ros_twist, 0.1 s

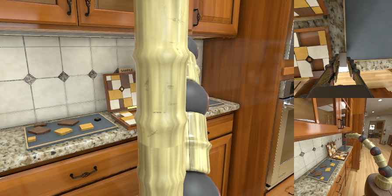R 438 -627 74, 0 -1 -100, -38 -92 0, 26. Base. Camera -121 322 351, 61 -76 -23, -78 -63 -2

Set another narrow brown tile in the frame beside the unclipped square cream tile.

twist: {linear: {x: 0.034, y: 0.225, z: 0.022}, angular: {x: 0.01, y: -0.08, z: 0.09}}
gripper: {position: 0.021}
cmd_vel: {linear: {x: 0.000, y: 0.000}, angular: {z: 0.00}}
